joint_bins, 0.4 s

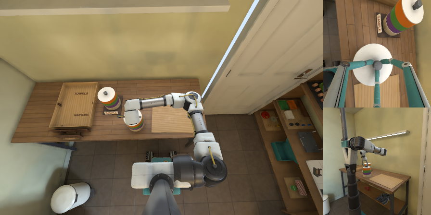R joints 74 2 -87 105 -129 88 -48, 405 220 192, 37 21 -90, 81 -55 21, 25, tips 0 -19 199, 16 9 199, -17 10 199. Torso joints 525. Base. Camera 36 -3 1167, 41 0 -91, -1 -100 0

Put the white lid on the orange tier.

128 128 127 127 128 128 128 13 128 127 128 130 128 129 127 129 129 128 128 128 128
